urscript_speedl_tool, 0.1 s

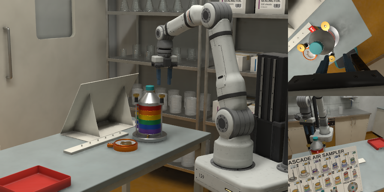R 93 351 1998, -1 100 0, 95 1 32, 40. Base. Camera 621, 0 20 98, 100 0 0

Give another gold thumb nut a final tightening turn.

speedl(in_tool([0.052, 0.008, -0.001, 0.02, -0.01, -2.02]), a=5)
rq_move(163)
set_base([0.000, 0.000, 0.00])
